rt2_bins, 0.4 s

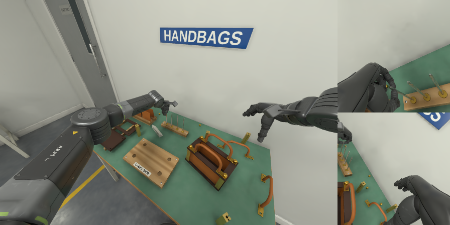R 423 -307 1103, 17 0 -99, 99 0 17, 96, tips 15 -12 123, 21 106 124, 4 106 125, -13 107 122, -28 104 102. L 713 48 924, 10 -3 -99, -96 26 -10, 0, tips 18 -36 106, 19 -53 108, 6 -44 66, -10 -41 58, -22 -41 53. Base. Camera 96 2 1409, 79 4 -61, 4 -100 0

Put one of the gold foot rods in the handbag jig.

0 128 128 128 128 128 128 0 128 128 128 128 128 128 128 128 128 128 128 128 128 128 128 120 133 159 128 128 128 254 128 128 128 128 128 128 128 127 126 128 128 127 128 128 127 128 128 128
